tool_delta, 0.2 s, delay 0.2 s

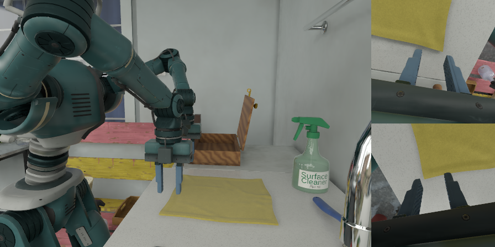R -42 258 608, 0 100 0, 99 0 -17, 36. L -3 254 858, 0 100 1, -99 0 17, 36. Base. Camera 1236, 0 15 99, 100 0 0

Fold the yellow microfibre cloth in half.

R498498518500499500500 L502501519500500500500 B500500500
